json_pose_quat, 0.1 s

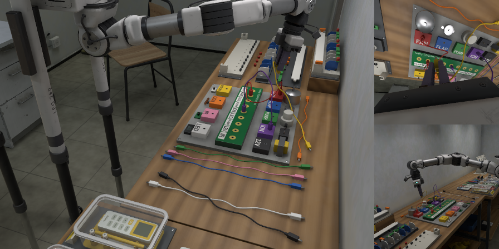R 769 284 167, -18 -12 -98, 47 -88 2, 11. Base. Camera 799 -908 677, -25 80 -55, 95 30 0
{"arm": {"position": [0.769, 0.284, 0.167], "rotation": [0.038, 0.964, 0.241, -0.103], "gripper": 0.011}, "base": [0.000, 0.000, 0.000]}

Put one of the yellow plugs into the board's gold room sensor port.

{"arm": {"position": [0.732, 0.249, 0.166], "rotation": [0.048, 0.963, 0.183, -0.191], "gripper": 0.000}}
